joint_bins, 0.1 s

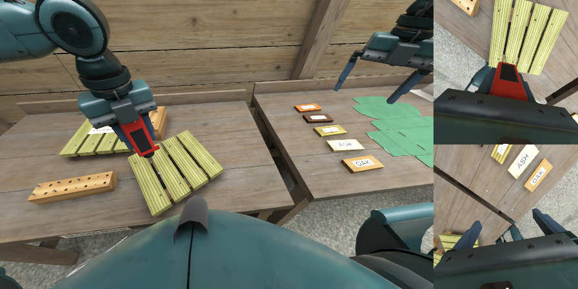R joints 121 72 -98 89 -80 111 -121, 421 -443 316, 1 1 -100, -64 -77 -1, 110. L joints 115 42 -95 117 111 -92 103, 370 139 262, 0 1 -100, 47 -88 0, 42. Torso joints 336. Base. Camera 108 -10 503, 67 -8 -73, -12 -99 0

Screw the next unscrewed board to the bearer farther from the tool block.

128 128 128 128 128 128 128 255 129 120 127 125 130 131 132 74 128 128 128 128
